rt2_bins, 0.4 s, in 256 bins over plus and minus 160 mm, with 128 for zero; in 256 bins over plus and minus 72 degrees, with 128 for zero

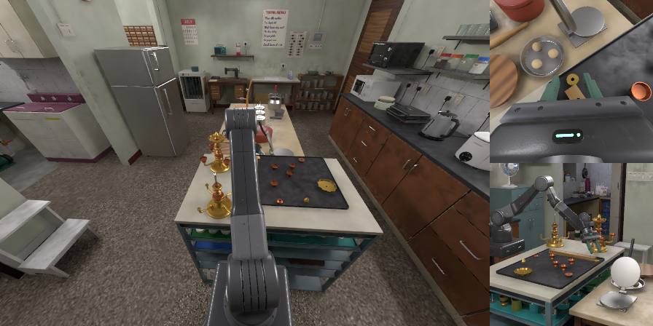R 829 -5 70, 58 -34 -74, -49 -87 1, 47. Base. Camera -81 7 679, 79 6 -61, 7 -100 0

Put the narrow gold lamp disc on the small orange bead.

0 135 124 104 128 128 128 146 128 128 128
